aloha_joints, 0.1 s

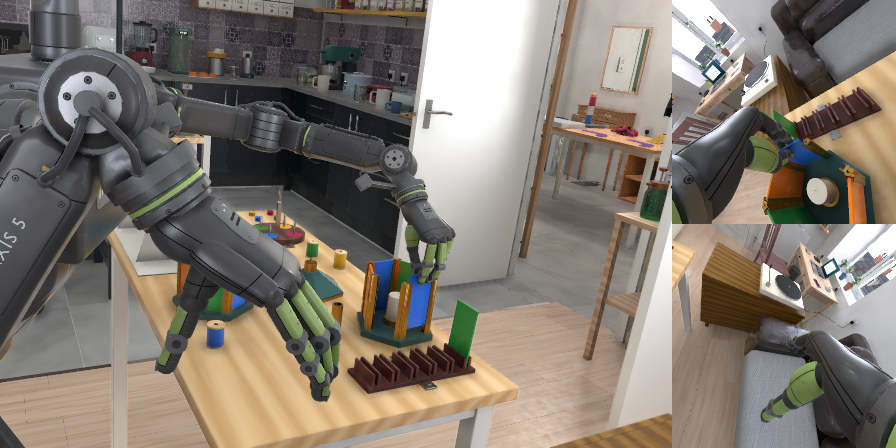R joints 8 57 45 123 70 -114 8, 332 -457 1102, 0 0 -100, 100 0 0, 96, tips 15 -12 123, 21 106 124, 4 106 125, -13 107 122, -28 104 102. L joints 78 43 -83 70 106 -51 -39, 609 201 940, 5 -5 -100, -56 83 -7, 0, tips 16 -39 124, 24 -53 126, 7 -54 125, -10 -43 56, -22 -42 51. Torso joints 446. Base. Camera 360 -902 1356, 7 96 -29, 99 -4 10
[1.353, 0.745, -1.446, 1.214, 1.845, -0.882, -0.685, 0.00, 0.016, -0.039, 0.124, 0.024, -0.053, 0.126, 0.007, -0.054, 0.125, -0.010, -0.043, 0.056, -0.022, -0.042, 0.051, 0.147, 0.988, 0.777, 2.148, 1.223, -1.994, 0.143, 1.00, 0.015, -0.012, 0.123, 0.021, 0.106, 0.124, 0.004, 0.106, 0.125, -0.013, 0.107, 0.122, -0.028, 0.104, 0.102, 0.446, 0.000, 0.000, 0.000]

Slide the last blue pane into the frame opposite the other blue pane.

[1.334, 0.737, -1.468, 1.198, 1.858, -0.846, -0.711, 0.00, 0.017, -0.047, 0.121, 0.023, -0.049, 0.124, 0.007, -0.049, 0.123, -0.010, -0.044, 0.056, -0.021, -0.041, 0.051, 0.140, 0.979, 0.781, 2.151, 1.217, -1.992, 0.138, 1.00, 0.015, -0.012, 0.123, 0.021, 0.106, 0.124, 0.004, 0.106, 0.125, -0.013, 0.107, 0.122, -0.028, 0.104, 0.102, 0.449, 0.000, 0.000, 0.000]
